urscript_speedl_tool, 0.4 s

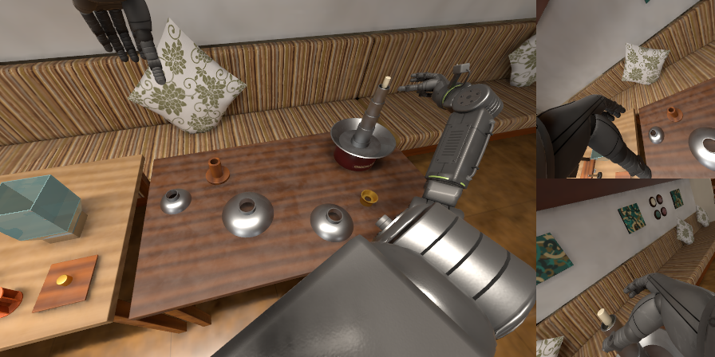R 422 300 619, -66 33 68, 71 -4 70, 74, tips 13 -3 105, 20 83 105, 5 84 106, -8 34 55, -18 33 50. L -170 124 315, 0 100 0, 58 0 -81, 81, tips 13 10 103, 18 -89 104, 3 -90 105, -11 -90 102, -24 -88 86. Camera 668, 0 77 64, 100 0 0

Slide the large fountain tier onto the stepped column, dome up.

speedl(in_tool([-0.035, -0.172, 0.045, 0.56, -0.20, -0.22]), a=5) # right
rq_move(21) # right
set_thumb([0.000, 0.000, 0.000]) # right
set_index([0.000, 0.000, 0.000]) # right
set_middle([0.000, -0.002, 0.000]) # right
set_ring([0.000, 0.000, 0.000]) # right
set_little([0.000, 0.000, 0.000]) # right
speedl(in_tool([0.000, 0.000, 0.000, 0.00, 0.00, 0.00]), a=5) # left
rq_move(0) # left
set_thumb([0.000, 0.000, 0.000]) # left
set_index([0.000, 0.000, 0.000]) # left
set_middle([0.000, 0.000, 0.000]) # left
set_ring([0.000, 0.000, 0.000]) # left
set_little([0.000, 0.000, 0.000]) # left
